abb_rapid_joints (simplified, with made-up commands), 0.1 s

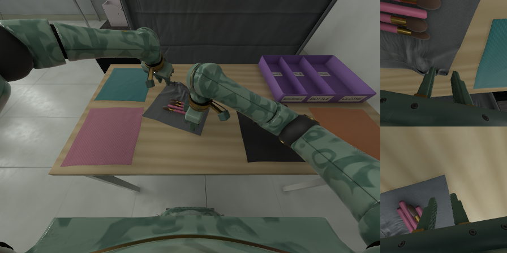R joints 69 15 -63 105 110 -135 58, 463 -16 50, 4 10 -99, -93 37 0, 27. L joints 112 21 -114 75 103 -66 55, 679 117 81, 39 -5 -92, 37 92 10, 30. Torso joints 224. Base. Head 0 57. Camera 187 0 464, 54 0 -84, 0 -100 0
T_ROB_R: MoveAbsJ [69.2,14.6,-62.8,104.8,110.1,-135.2,58.4], v10, fine, tool0;
T_ROB_R: g_MoveTo 26.7;
T_ROB_L: MoveAbsJ [111.6,20.6,-113.5,75.5,102.6,-66.4,54.7], v10, fine, tool0;
T_ROB_L: g_MoveTo 30.2;
Set_torso [224.3];
Set_base [0.0,0.0,0.0];
Set_head [-0.1,57.2];

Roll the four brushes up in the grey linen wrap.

T_ROB_R: MoveAbsJ [70.1,13.5,-65.2,102.3,110.9,-136.2,59.2], v100, fine, tool0;
T_ROB_L: MoveAbsJ [112.0,23.3,-113.2,78.7,105.2,-66.9,44.6], v150, fine, tool0;
Set_head [-0.3,57.2];
